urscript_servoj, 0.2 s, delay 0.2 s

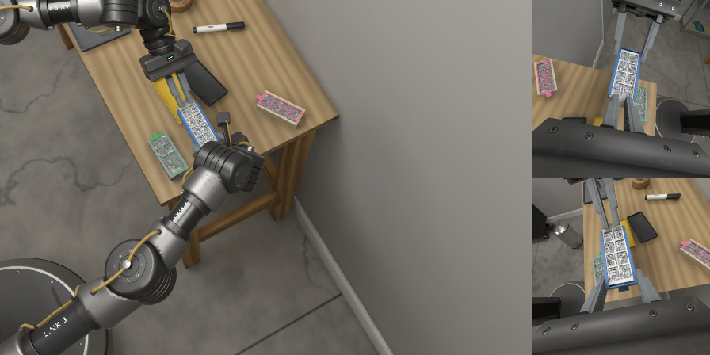R joints 106 1 -101 32 -68 52 -133, 690 -4 992, 0 67 -74, 100 0 0, 49. L joints 112 18 -113 52 -51 58 -121, 691 112 1004, 1 -69 -73, -100 -1 0, 11. Torso joints 581. Camera 427 -527 2282, 24 28 -93, 86 -50 7
servoj([1.8573, 0.0179, -1.7581, 0.5615, -1.1892, 0.9021, -2.3269]) # right
rq_move(142) # right
servoj([1.9492, 0.3111, -1.9647, 0.9006, -0.8836, 1.0151, -2.1106]) # left
rq_move(230) # left
set_torso([0.581])

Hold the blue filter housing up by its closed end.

servoj([1.8561, 0.0166, -1.7559, 0.5611, -1.1881, 0.9012, -2.3263]) # right
rq_move(165) # right
servoj([1.9398, 0.3031, -1.9403, 0.8931, -0.9008, 1.0018, -2.1194]) # left
rq_move(254) # left
